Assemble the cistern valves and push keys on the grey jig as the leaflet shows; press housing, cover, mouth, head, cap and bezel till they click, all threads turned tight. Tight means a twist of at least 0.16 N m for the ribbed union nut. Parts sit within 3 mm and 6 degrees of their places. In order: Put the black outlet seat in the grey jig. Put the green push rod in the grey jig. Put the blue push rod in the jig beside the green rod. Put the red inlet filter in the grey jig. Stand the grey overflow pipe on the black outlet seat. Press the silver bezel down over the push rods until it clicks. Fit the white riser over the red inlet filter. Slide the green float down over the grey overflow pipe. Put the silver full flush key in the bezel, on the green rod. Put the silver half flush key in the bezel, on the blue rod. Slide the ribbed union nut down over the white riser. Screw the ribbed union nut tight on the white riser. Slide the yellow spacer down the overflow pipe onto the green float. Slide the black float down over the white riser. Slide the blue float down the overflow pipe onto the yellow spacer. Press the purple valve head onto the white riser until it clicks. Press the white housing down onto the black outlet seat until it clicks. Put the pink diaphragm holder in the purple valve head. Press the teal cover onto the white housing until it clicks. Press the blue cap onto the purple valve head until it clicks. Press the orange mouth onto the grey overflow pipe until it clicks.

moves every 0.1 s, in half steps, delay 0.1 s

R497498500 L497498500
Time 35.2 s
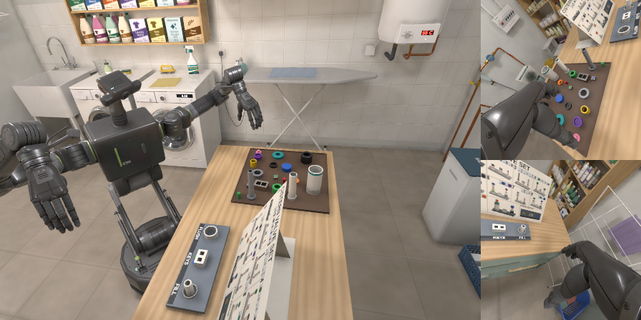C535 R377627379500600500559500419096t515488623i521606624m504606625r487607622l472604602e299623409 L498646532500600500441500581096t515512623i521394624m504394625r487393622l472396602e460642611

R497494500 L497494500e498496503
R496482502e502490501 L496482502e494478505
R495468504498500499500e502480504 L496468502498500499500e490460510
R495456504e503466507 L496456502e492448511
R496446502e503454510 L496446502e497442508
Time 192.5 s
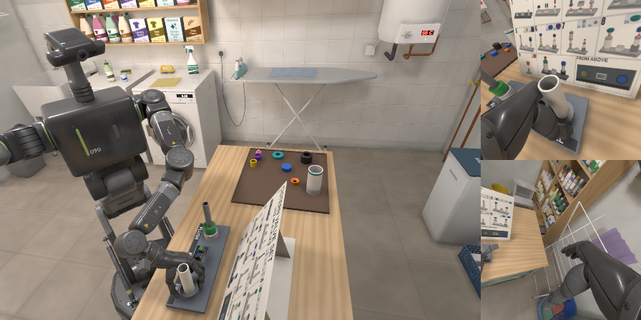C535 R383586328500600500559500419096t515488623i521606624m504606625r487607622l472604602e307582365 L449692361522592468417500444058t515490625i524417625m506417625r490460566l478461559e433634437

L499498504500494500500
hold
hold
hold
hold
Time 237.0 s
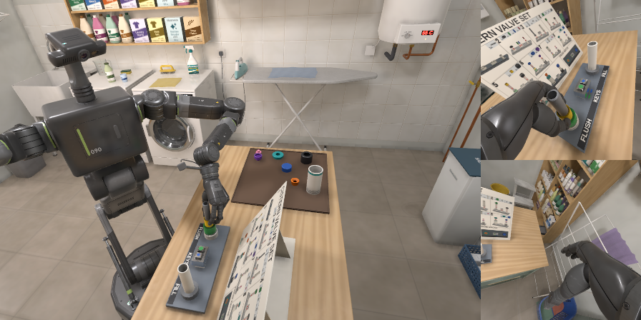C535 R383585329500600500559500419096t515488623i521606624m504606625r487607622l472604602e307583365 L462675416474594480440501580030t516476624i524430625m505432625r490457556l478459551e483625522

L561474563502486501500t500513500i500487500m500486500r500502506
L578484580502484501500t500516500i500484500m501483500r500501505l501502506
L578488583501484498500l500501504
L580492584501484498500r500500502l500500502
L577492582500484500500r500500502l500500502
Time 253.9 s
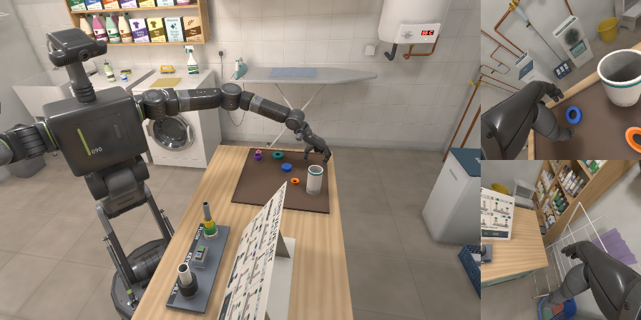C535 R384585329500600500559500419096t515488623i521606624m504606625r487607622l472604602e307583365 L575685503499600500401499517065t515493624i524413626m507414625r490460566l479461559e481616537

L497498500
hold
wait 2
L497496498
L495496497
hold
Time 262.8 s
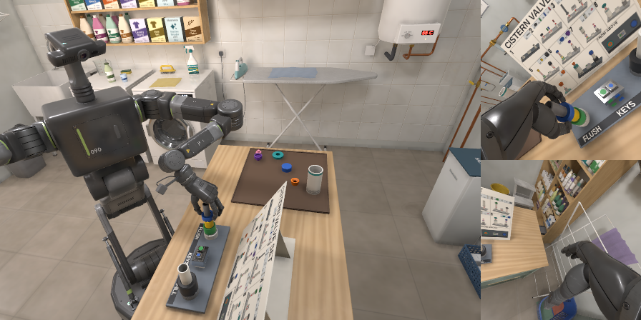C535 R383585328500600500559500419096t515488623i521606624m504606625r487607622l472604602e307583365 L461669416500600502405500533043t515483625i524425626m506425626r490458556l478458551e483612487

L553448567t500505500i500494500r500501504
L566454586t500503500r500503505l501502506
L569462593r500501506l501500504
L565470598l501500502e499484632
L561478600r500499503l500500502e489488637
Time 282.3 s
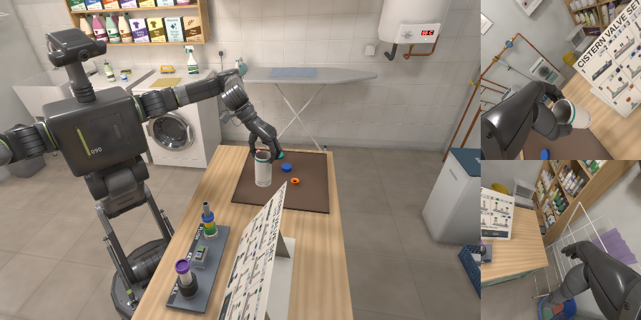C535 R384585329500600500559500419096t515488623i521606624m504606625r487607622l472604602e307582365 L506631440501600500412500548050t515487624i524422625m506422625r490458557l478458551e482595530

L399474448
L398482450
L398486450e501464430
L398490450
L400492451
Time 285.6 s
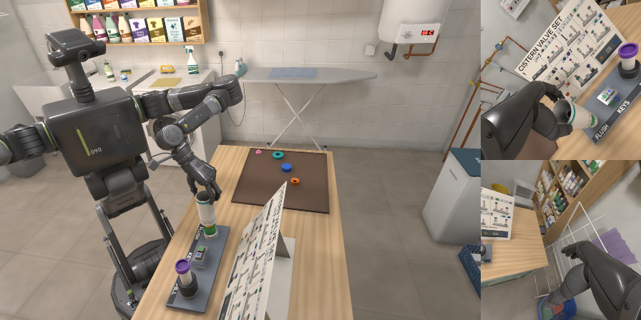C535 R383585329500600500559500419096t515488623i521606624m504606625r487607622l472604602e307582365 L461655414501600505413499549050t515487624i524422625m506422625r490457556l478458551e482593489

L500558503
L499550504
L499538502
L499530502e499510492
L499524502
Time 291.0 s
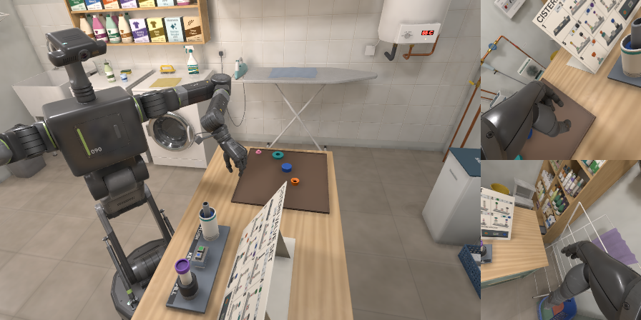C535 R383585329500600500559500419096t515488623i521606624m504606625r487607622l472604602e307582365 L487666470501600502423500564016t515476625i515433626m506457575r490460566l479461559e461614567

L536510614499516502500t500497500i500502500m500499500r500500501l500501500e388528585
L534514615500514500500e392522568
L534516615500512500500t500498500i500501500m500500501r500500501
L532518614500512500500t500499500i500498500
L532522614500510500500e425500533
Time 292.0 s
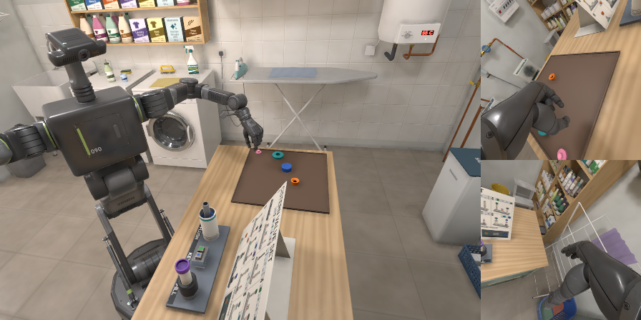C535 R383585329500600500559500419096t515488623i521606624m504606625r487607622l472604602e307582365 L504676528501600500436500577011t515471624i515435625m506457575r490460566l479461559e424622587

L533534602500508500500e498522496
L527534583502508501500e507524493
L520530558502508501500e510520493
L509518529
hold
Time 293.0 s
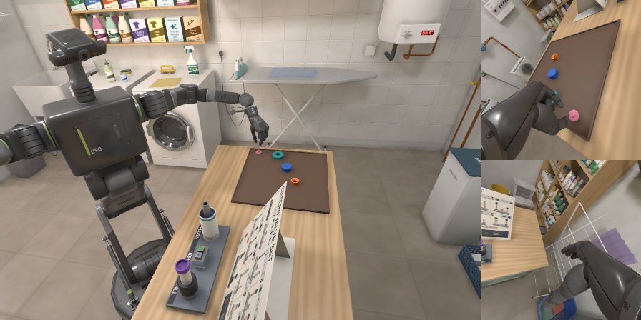C535 R383585329500600500559500419096t515488623i521606624m504606625r487607622l472604602e307582365 L511684550500600500442500581011t515471624i515435625m506457574r490460566l479461559e425627586

L502512497501500498500
L501526496
L501538496
L500542497
L501536498
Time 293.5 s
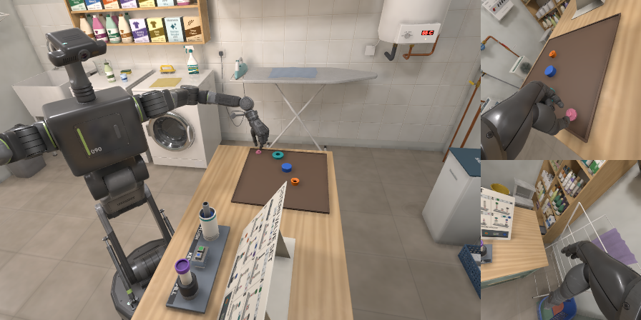C535 R383585329500600500559500419096t515488623i521606624m504606625r487607622l472604602e307582365 L512692550500600500442500581011t515471624i515435625m506457574r490460566l479461559e425630585

L500526497
L500512497
hold
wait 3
L501498496
L499498494
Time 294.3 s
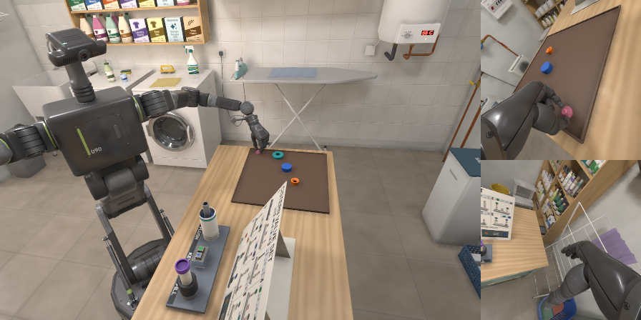C535 R383585329500600500559500419096t515488623i521606624m504606625r487607622l472604602e307582365 L512695550501600500442500581011t515471624i515435625m506457574r490460566l479461559e426631584

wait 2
Li500499500
Lt499495500i500504500
hold
Lt500496500
Lt500496500i500504500
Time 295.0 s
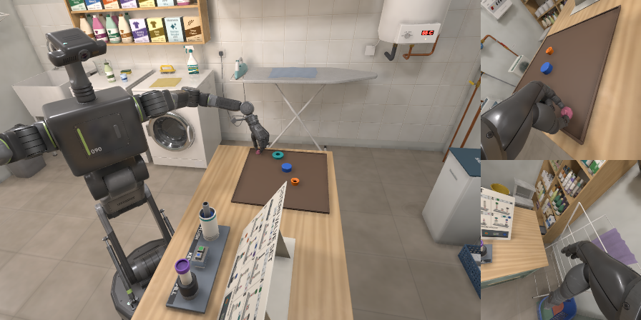C535 R383585329500600500559500419096t515488623i521606624m504606625r487607622l472604602e307582365 L512695549501600500442500581005t515467624i515438625m506457574r490460566l479461559e426631584

Lt500496500i500504500
Lt500496500i500502500
Lt500498499i500503499r500500499
L500496497t501494498i501507498m500500497r500500497l500499498
L497480490l501500497
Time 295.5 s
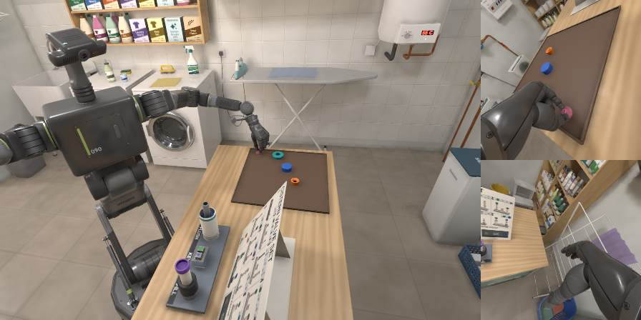C535 R383585329500600500559500419096t515488623i521606624m504606625r487607622l472604602e307582365 L512695549501600500442500581002t515465624i516440626m506457574r490460566l479461559e426631584

L495462477t501493498i501507498m500500497r500500497l501499497
L485454445m500500497r500500497l501499497
L478456413m500500497r500500497
L474460395m500500497r500500497l500500498e510476503
L473462390m500500497r500500497l500500498e518482498
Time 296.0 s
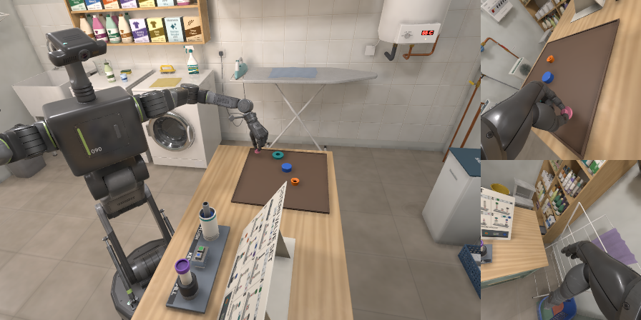C535 R383585329500600500559500419096t515488623i521606624m504606625r487607622l472604602e307582365 L509687537501600500442500581001t515465624i516441625m506456569r490460561l479460555e426625586

L473464390
L470466390m500500497r500499498l500499499
L471466389
L470466390e550488482
L470466390m500499499r499499499l500499499e557494475
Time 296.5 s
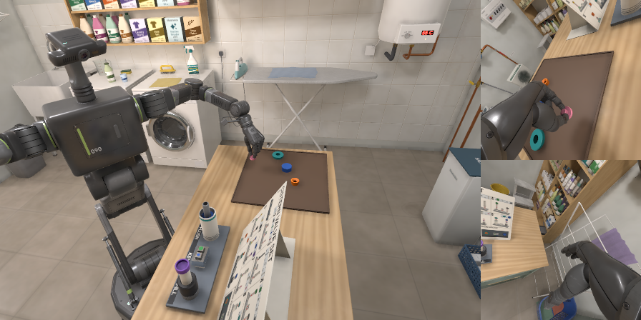C535 R383585329500600500559500419096t515488623i521606624m504606625r487607622l472604602e307582365 L502679510501600501442500581001t515465624i516441625m506456565r490459558l479459553e436620583

L470466390e564494469
L472466391e571490462
L472464391e577486454
L472464391e583480442
L472462391e584474437
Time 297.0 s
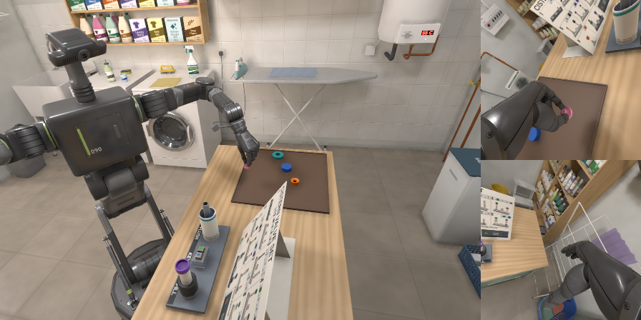C535 R383585329500600500559500419096t515488623i521606624m504606625r487607622l472604602e307582365 L495670483501600501442500581002t515465624i516441625m506455565r490458557l478458552e454617573

L472460394
L471456393
L471454396
L468452396
L465458397
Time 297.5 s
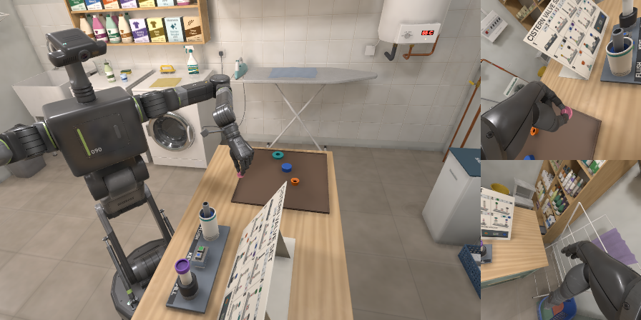C535 R383585329500600500559500419096t515488623i521606624m504606625r487607622l472604602e307582365 L488660456501600501442500581002t515465624i516441625m506455565r490458557l478458552e474608552

L459464395e553450388
L457474395e544450384
L457478395e533452381
L454486396
L452488395
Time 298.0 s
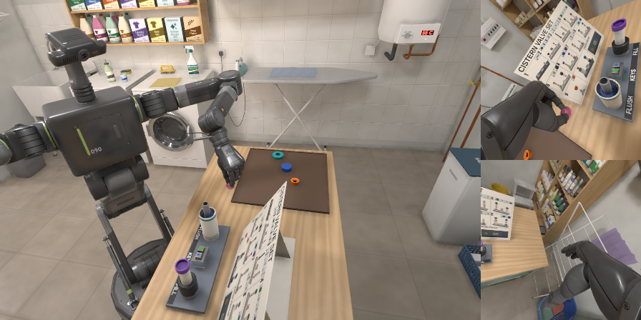C535 R383585329500600500559500419096t515488623i521606624m504606625r487607622l472604602e307582365 L479653429500600501442500581002t515465624i516441625m506455565r490458557l478458552e484596523

L454492396
L454492396e496476382
L452494395e485476379
L451496396
L452496395
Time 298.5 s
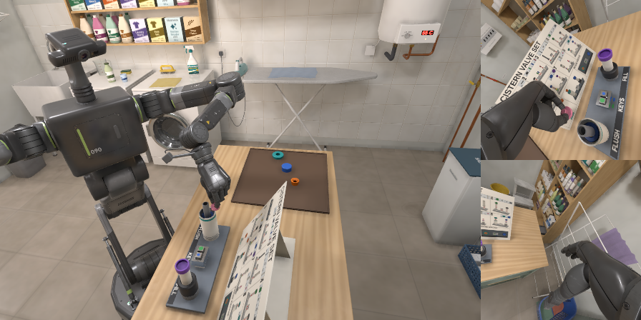C535 R383585329500600500559500419096t515488623i521606624m504606625r487607622l472604602e307582365 L467652402500600501442499581002t515465624i516441625m506455565r490458557l478458552e483591492

L454498396
L455500397
L453502398e449502395
L454502399e443502401
L457504405
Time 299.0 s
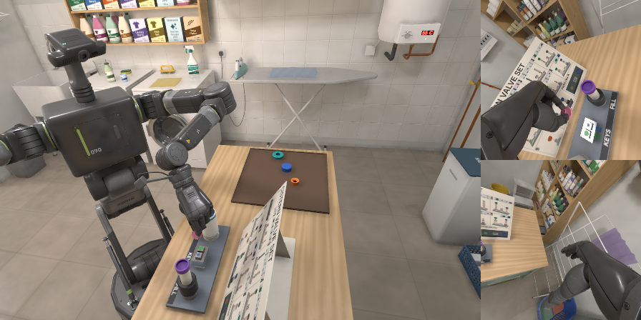C535 R383585328500600500559500419096t515488623i521606624m504606625r487607622l472604602e307582365 L456652375500600501442499581002t515465624i516441625m506455565r490458557l478458552e472591465

L467508425
L478510445
L490506473
L497500493
hold
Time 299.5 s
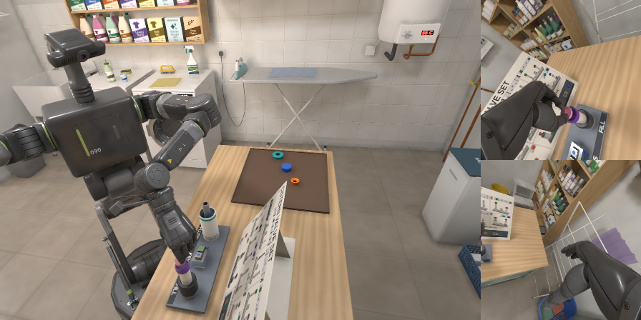C535 R383586328500600500559500419096t515488623i521606624m504606625r487607622l472604602e307582365 L449654360500600501442499581002t515465624i516441625m506455565r490458557l478458552e464594454

L502498504
hold
L500502503496498499500
L501508506493498500500
L501512508491500499500
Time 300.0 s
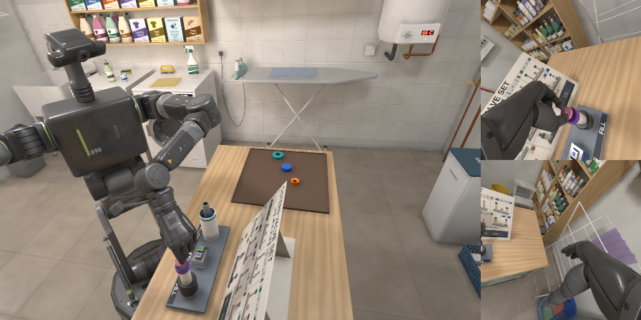C535 R383585328500600500559500419096t515488623i521606624m504606625r487607622l472604602e307582365 L449655360501600499441501581002t515465624i516441625m506455565r490458557l478458552e464594455

L503516510493500500500
L503518507496500499500
L500518503
L499512502
hold
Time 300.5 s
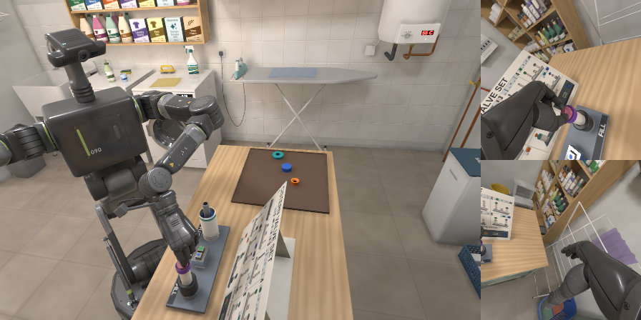C535 R383585329500600500559500419096t515488623i521606624m504606625r487607622l472604602e307582365 L450659361501600495441505581002t515465624i516441625m506455565r490458557l478458552e466597455

hold
hold
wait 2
L502498504
L503498507
hold
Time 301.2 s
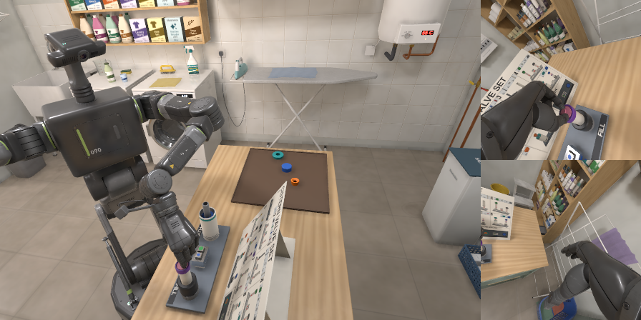C535 R383585328500600500559500419096t515488623i521606624m504606625r487607622l472604602e307582365 L450660361501600495441505581002t515465624i516441625m506455565r490458557l478458552e466597456

hold
hold
Lt500496499i501504499
Lt500499500i500501500
Lt500501500i500499500
L501496506t500502500i500499500
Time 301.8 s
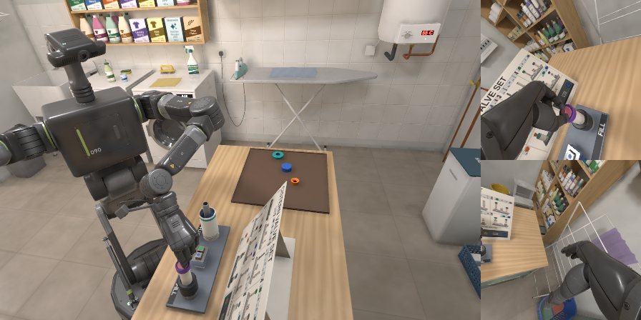C535 R383585328500600500559500419096t515488623i521606624m504606625r487607622l472604602e307582365 L450660361501600495441505581003t515465624i516440626m506455565r490458557l478458552e466597456

L505488513t500503500i500498500
L513478526500498500500t500503500i500497500e512480518
L524476546t500503500i499497500
L530478561500496500500m500502503r500502503l500502504
L527486559t500502500m500501504r500501506l500501503
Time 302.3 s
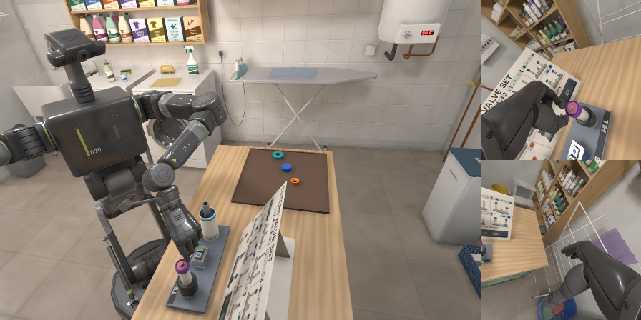C535 R383585328500600500559500419096t515488623i521606624m504606625r487607622l472604602e307582365 L453657367502600495440505580008t515469624i515437626m506455565r490459557l478458552e471594463

L522490545m500500503l501502505
L511496525m500500502r500500504l501501504
Lm500500502
Lm500500502r500500502l500500502
Lm500500502r500500502
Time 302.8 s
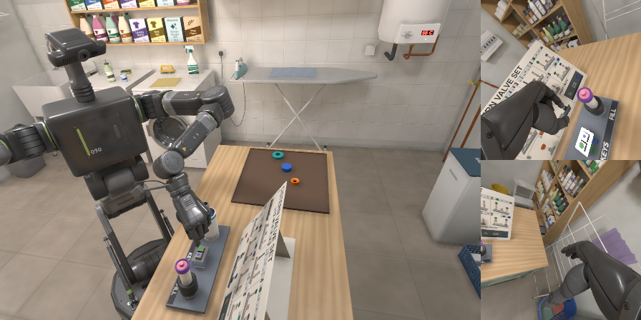C535 R383585329500600500559500419096t515488623i521606624m504606625r487607622l472604602e307582365 L457655375502600495439505579009t515470624i515436626m507457569r490460564l479461558e474593468

Lm500500502
Lm500500502
Lm500500503
Lt500505501i500494501m499501506
Lt499517502i499480502m499498521
Lt500531501i505468501m498478543
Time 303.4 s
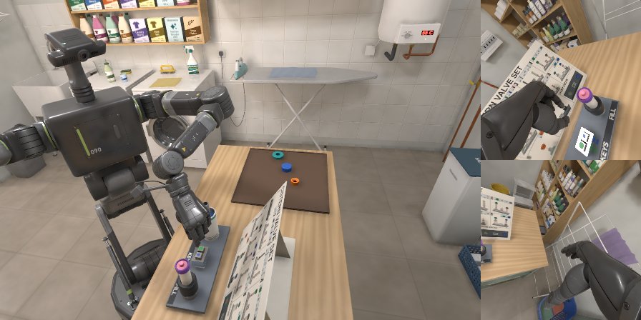C535 R383585329500600500559500419096t515488623i521606624m504606625r487607622l472604602e307582365 L457655375502600495439505579013t515473625i515432626m506457576r490460566l478461559e474593468

Lt500534498i505469498m499445545
Lt501526497i508478496m501446529
Lm502460508
Lm501482500
hold
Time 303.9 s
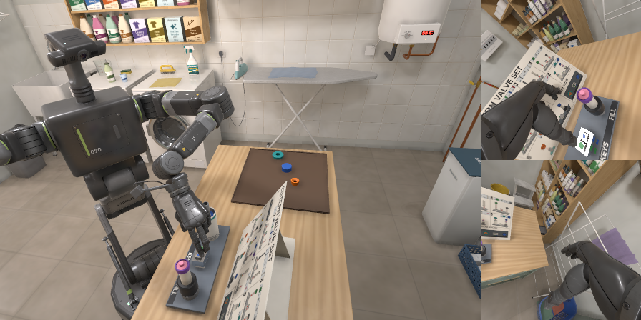C535 R383585328500600500559500419096t515488623i521606624m504606625r487607622l472604602e307582365 L457655375502600495440505579096t516511623i523397625m506399626r490460566l478461559e474593468

Lm500497500
Lt499498501i501500500m500501500
L507496515500498500500t499489501i501505500m500507500
L517496534t500484501i500511500m500512500
L530494561500496503500t500487501m500512500e527490556
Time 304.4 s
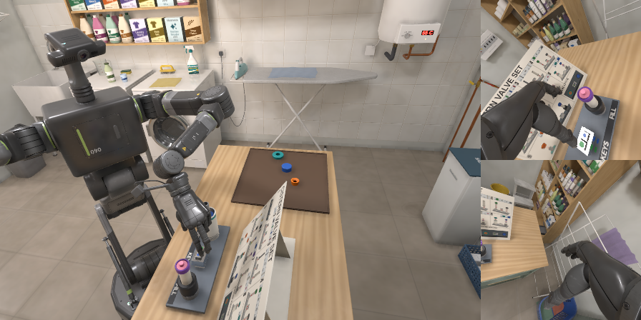C535 R383586328500600500559500419096t515488623i521606624m504606625r487607622l472604602e307582365 L458655377502600495439505579087t515504624i524403627m506401625r490460566l478461559e475593471

L542496586500496503500i500505498m500510500
L550494602500496500500m500505500
L554498607500496500500t500500498i500503500m500503500
L552498603502496501500t500502500i500505501m500504500r500500499e527504607
L550500602502494501500t500500499i500502500m500501500r501500500e518502606
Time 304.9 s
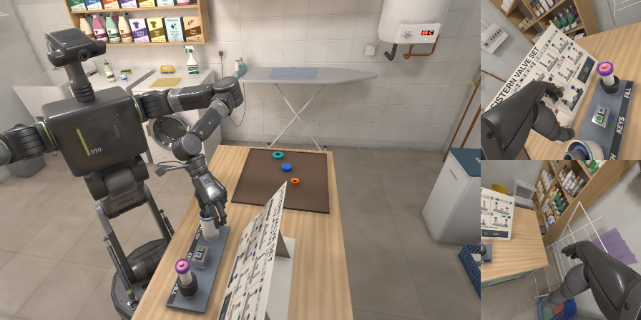C535 R383585329500600500559500419096t515488623i521606624m504606625r487607622l472604602e307582365 L470655401501600495436504577070t515496625i523411626m506411625r490460566l478461559e484593495

L550500602t500498500i500501500m500501500
L552502603503494500500t500493500i500502500m500502500r500499498l501500498
L551506605503494500500t500499500i501500500m501500500r499500500l501500500
L549508604502494501500i500499500m500499500l500500501
L550512602502494501500m500498500
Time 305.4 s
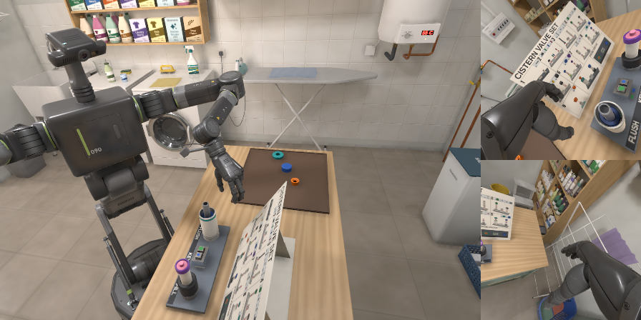C535 R383585329500600500559500419096t515488623i521606624m504606625r487607622l472604602e307582365 L483656427501600496432504574066t515494625i524412626m506412625r490460565l479461559e484598524

L548516601502492501500
L547520600503492500500
L546524601503490500500
L544528600502490501500
L545530599502490501500
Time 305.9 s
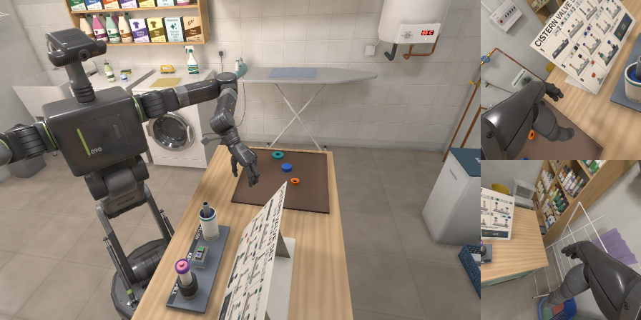C535 R383585329500600500559500419096t515488623i521606624m504606625r487607622l472604602e307582365 L495662452500600497427502568068t515495624i523412626m506411625r490460566l478461560e475607550

L545528599502492501500
L545526599503494500500e441536573
L547524600503494500500
L547522600500494500500
L547520602500494500500
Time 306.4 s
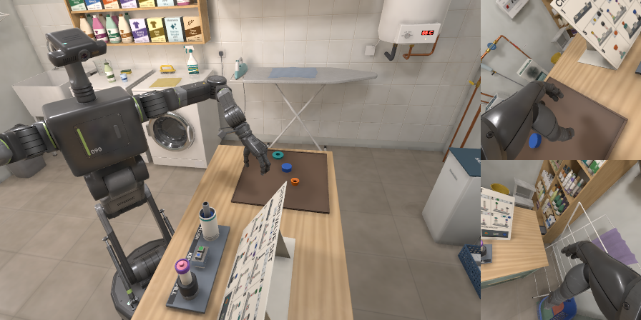C535 R383585329500600500559500419096t515488623i521606624m504606625r487607622l472604602e307582365 L507669478500600498423501564068t515495624i523412626m506411625r490460566l478461560e460615568

L547520602e444520544
L548518601503496500500e448520539
L547518600502496501500e457514529
L547518600502496501500e464510523
L548520601501496498500e470508518
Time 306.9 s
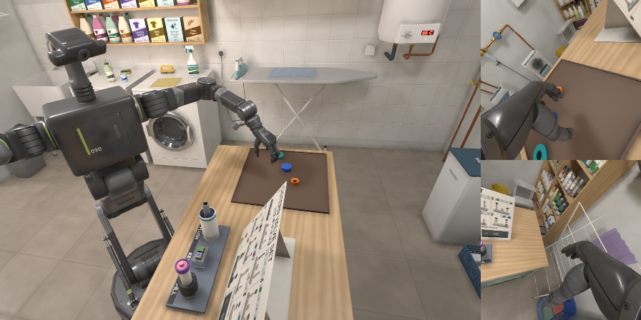C535 R383585329500600500559500419096t515488623i521606624m504606625r487607622l472604602e307582365 L519674503499600499421500561068t515495624i523412626m506411625r490460566l478461560e448619577

L548520601501496498500e475506514
L548520598501496498500e480506510
L548522598500494500500e489510505
L546526597500494500500e494512501
L538528584503496500500e502512497
